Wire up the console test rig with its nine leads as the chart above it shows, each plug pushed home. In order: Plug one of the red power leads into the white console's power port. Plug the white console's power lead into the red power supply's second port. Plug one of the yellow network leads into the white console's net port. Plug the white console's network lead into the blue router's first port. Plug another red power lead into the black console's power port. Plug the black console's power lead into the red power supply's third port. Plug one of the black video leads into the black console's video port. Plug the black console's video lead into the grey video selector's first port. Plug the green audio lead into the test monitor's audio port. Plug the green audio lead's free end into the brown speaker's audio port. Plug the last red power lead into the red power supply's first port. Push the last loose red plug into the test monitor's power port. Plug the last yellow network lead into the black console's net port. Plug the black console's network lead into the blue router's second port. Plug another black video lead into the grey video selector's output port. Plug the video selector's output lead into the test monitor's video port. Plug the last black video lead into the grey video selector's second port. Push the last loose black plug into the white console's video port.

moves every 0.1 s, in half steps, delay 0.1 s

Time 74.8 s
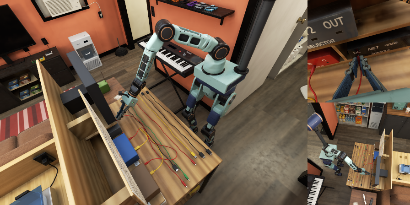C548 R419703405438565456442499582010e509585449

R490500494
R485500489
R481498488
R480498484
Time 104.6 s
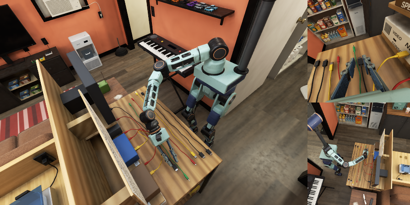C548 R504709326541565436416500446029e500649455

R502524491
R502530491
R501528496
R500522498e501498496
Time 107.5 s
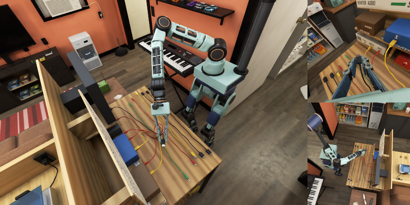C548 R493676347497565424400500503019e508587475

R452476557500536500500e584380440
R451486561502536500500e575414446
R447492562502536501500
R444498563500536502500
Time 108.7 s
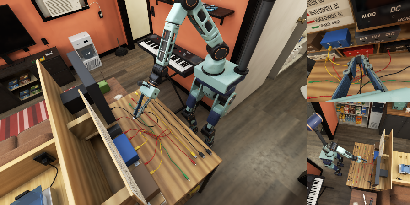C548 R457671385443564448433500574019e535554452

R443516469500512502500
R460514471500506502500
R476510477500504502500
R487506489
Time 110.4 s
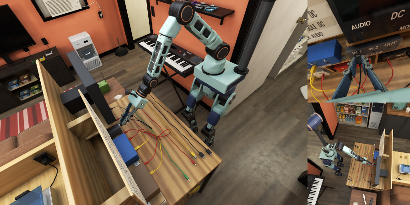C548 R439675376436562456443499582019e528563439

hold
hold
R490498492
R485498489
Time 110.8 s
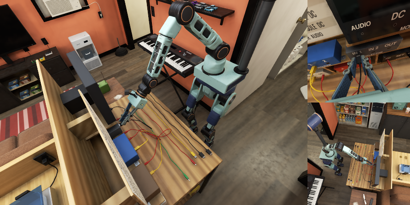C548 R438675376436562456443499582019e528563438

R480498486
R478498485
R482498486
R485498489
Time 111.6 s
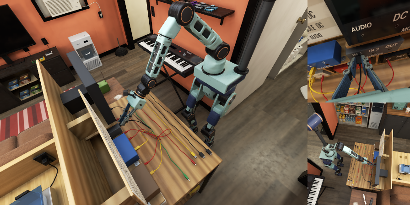C548 R437675375436563456443499582019e528563438

hold
R502498500
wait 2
R502498500500500500510
hold
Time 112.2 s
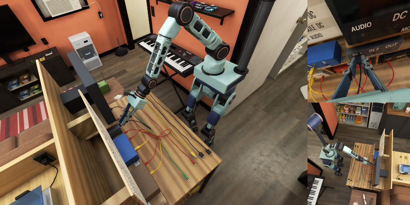C548 R437675376435562456443499582019e528563438

R500500502
hold
R508492506
R522474513
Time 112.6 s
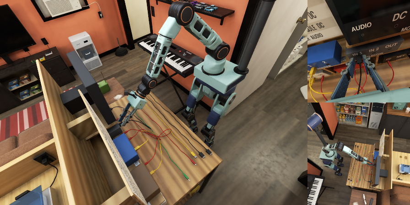C548 R437675376435562456443499582029e528563438

R534462529500504500500
R545460549500512500500
R544474559501522498496
R532494562501532498500
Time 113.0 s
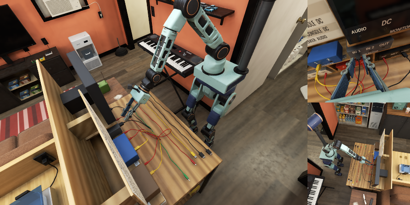C548 R444668382434562458446500584029e536555441

R522510563501536498495
R514514565501536498500
R508512566502538500500
R502514565502538500500
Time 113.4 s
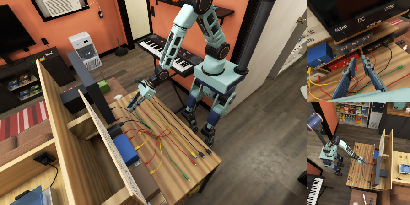C548 R450668396427563475468500595023e546551434

R495516563501538498500
R487516563501538498500e503516462
R482516562502536500497e498520459
R480518563502536500497e497526453
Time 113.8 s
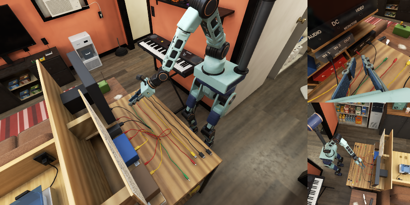C548 R448671410424564497496500600023e549553426

R478518561500536500500
R478518559500536502500
R475520558502536501500
R476524553502536500500
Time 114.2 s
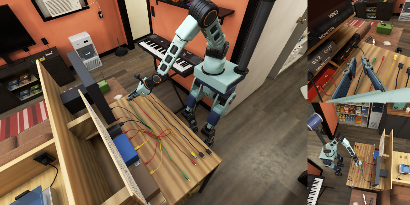C548 R443675424426564518523500597020e547559417

R477530549500536500500
R480536546500538502500
R481546542500538500500
R485554532500536500500
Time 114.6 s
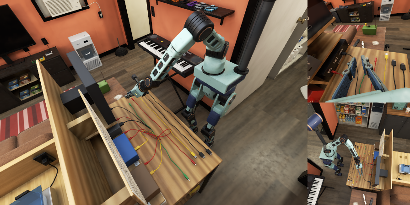C548 R438681435433564538549500587020e541569409

R486564528500536500500
R490574517500534500500
R492576510500532500500
R494566508498528500500
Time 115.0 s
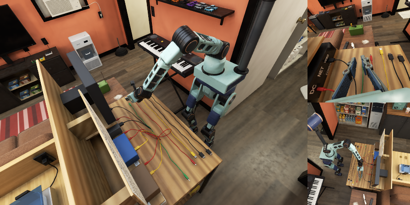C548 R435696441446564555571499570020e528583410

R495550505498520500500
R497536503500514500500
R499522502500508502500
hold
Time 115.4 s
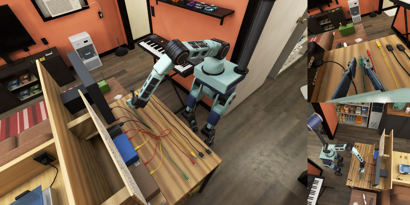C548 R434707442457564563582499557020e520596410

R500500500
hold
hold
R497512503
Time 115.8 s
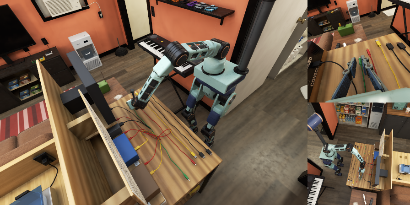C548 R434709442457564564583500556020e520597410

R496522507
R496528507
R497526503
R500522500e500518492
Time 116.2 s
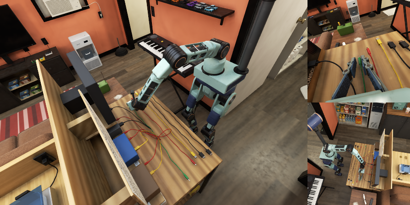C548 R433713443457564564583500556020e518600410

R500516500
hold
hold
hold
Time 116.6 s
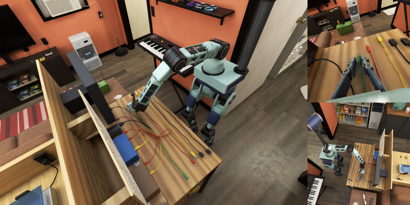C548 R433716443457564563583500556020e518604409

R500500500500500500480
R500500500
hold
hold
hold
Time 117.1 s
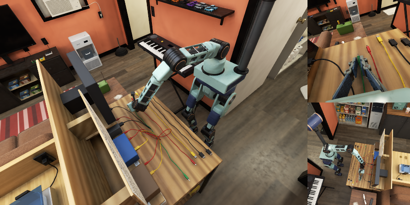C548 R433716443457564563583500556011e518604409

hold
hold
hold
R503476495500496500500
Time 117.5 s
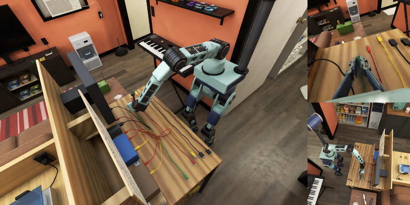C548 R433716443457564563583500556010e518603409

R506450490500490500500
R507426488500480498500
R506414490500472498500
R504416491500468500500e553416497
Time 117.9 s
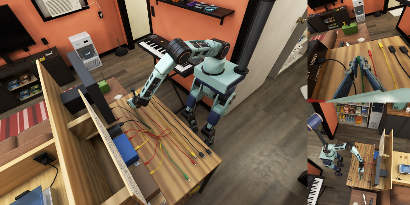C548 R434704441450564558575500566010e522593409

R502422491500466500500e556430494
R501428489500464500500e555436499
R503432489502464500500
R508436482502466500500
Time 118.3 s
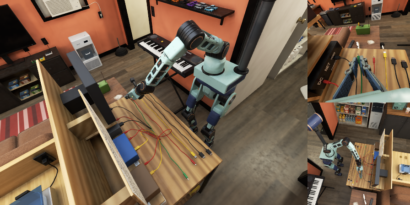C548 R434686439436565542555500584010e535576409

R512442472500466500500
R514446466500464500500
R518452463500464500500
R519456458500464500500
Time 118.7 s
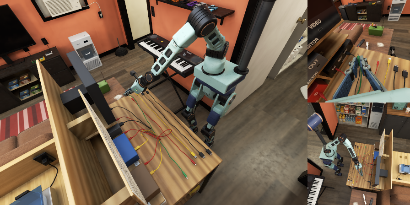C548 R438674432427565523530500595010e546564412

R519458450500464500500
R521458443500462500500
R523460443500462500500
R523462443500464500500
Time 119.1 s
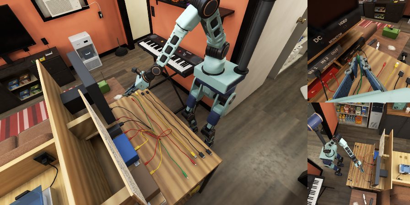C548 R443665421423564503503500600010e550552427

R525462442500464500500
R525462442500462498500
R525464442500462498500
R522464441498462500500
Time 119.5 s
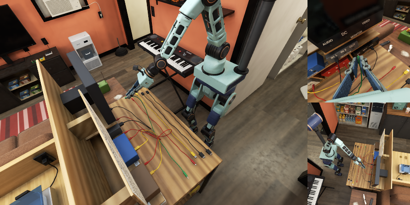C548 R448656409426565482475499597010e555546440

R518466438498464500500
R494476434500466498500
R469490432500468498500
R451504442498478500500
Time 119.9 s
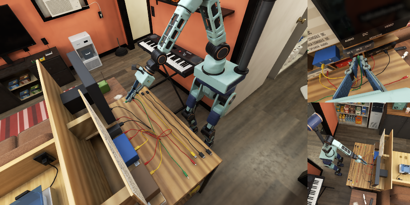C548 R450650395433565463451499587010e554544450

R447512460498488500500
R458512471498492500500
R470510481
R483504490
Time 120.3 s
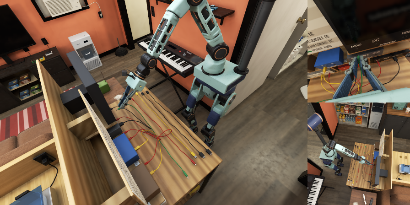C548 R440652387437565457443499582010e541550453

R495502497500500500500
R500500500
hold
hold
R493500498500498500500
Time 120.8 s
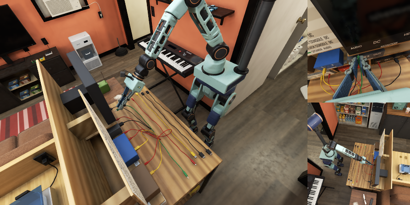C548 R439652386437565457443500582010e539551453

R488500495
R486500493
R487498491
R492498492
